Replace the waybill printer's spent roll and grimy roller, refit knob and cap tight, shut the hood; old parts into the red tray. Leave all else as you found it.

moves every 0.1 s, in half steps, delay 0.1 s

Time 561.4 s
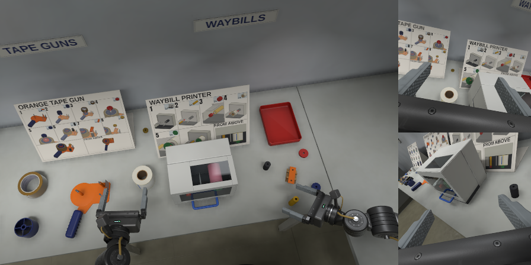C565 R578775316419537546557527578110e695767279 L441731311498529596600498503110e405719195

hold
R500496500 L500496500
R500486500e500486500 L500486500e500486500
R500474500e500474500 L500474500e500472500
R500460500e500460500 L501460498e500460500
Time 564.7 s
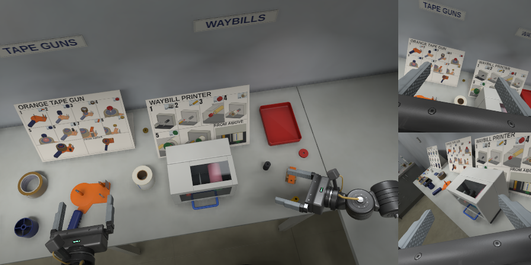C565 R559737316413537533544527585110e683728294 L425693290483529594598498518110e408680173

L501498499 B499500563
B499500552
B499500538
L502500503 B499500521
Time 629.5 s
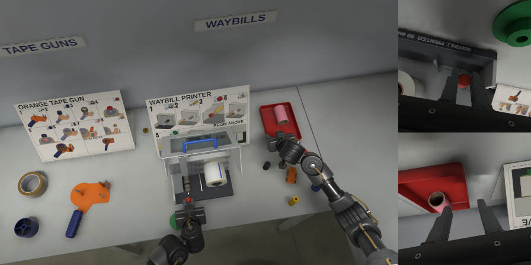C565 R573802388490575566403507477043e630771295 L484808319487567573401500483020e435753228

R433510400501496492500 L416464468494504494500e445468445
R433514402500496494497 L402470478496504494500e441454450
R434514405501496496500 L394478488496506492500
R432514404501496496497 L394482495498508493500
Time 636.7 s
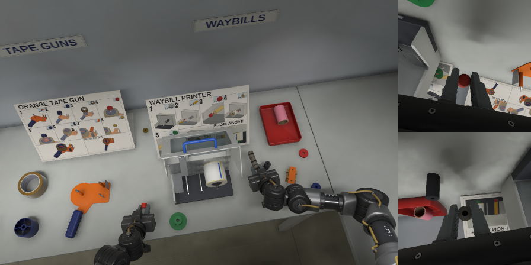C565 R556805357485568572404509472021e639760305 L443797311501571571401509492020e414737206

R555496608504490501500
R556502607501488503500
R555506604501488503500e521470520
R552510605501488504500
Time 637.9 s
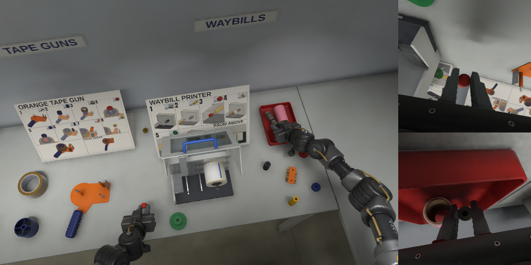C565 R582818410469567567410500457021e638753312 L443797311501571571401509492020e414737206

R498518499
R498508499
R498502499500500500510
hold
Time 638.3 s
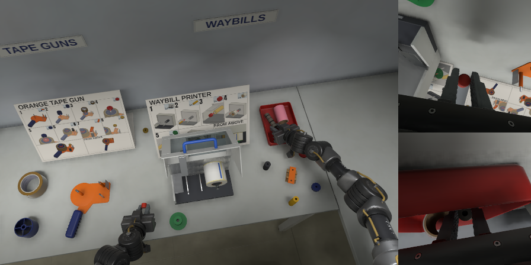C565 R582821410469567567409501458021e634754312 L443797311501571571401509492020e414737206

hold
hold
hold
hold
R501492498
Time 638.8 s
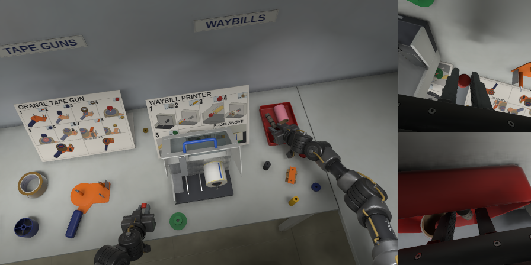C565 R582821410469567567409501458031e634754312 L443797311501571571401509492020e414737206

R502480494
R505462485503494497500
R509448474510484491500
R512444460522468480500e583478487
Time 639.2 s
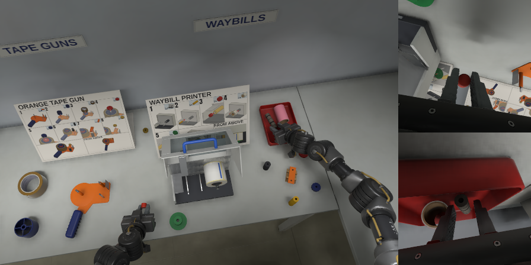C565 R582816408468567567411503455031e638754311 L443798311501571571401509492020e414737206

R514448443532452469500
R513460428542438458500
R511468421549428451509
R510476417552424448500
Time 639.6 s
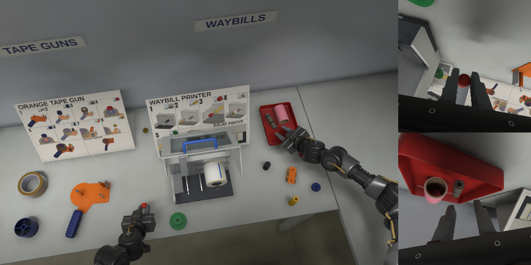C565 R585806396459559570435535432031e656749307 L443797311501571571401509492020e414737206

R512480417554424449500
R513486415555424447500
R513488415556424448500
R511490415556424450500
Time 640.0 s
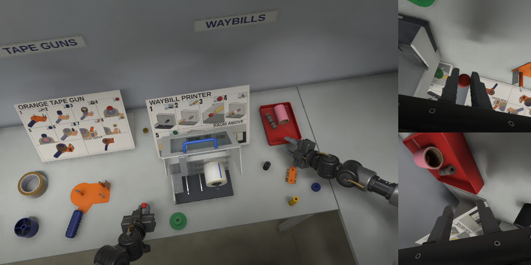C565 R587803379444552564495575434040e672741302 L443797311501571571401509492020e414737206

R513490415557424452500
R513488414559424453500
R514490412561424454500
R514490412562426456500
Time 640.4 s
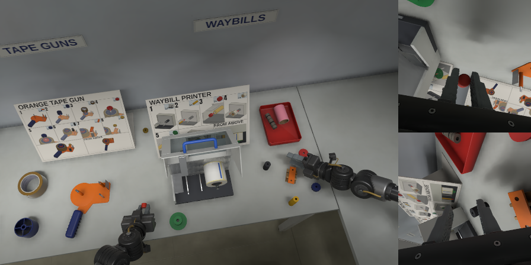C565 R590801361430550551548586481040e682733297 L443797311501571571401509492020e414737206

R514490412561426458500
R517492410561426458500
R516492412561424458500
R518494413563424459500
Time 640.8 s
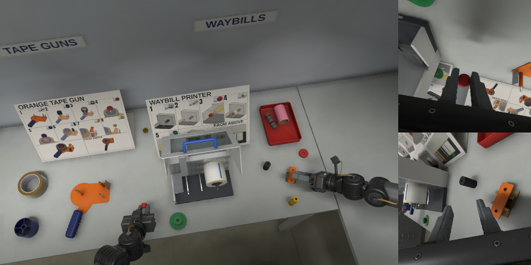C565 R593799343424554535565562544040e689724293 L443797311501571571401509492020e414737206

R517496415563424460500
R518500419558430463500
R516502431550438467500
R511504451536454475500
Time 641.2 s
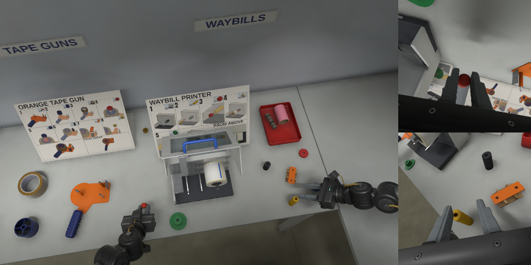C565 R597798326426563521541517590040e693716290 L443797311501571571401509492020e414737206

R506504470523470483500
R503502486510484491500
hold
hold
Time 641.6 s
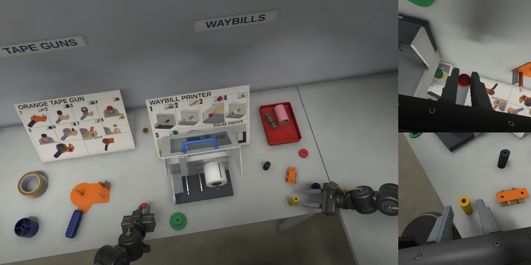C565 R598799321429568517523500597040e695714290 L443797311501571571401509492020e414737206

R500500500
hold
R498502499
R491508501
R484514503
R475522504502502501500
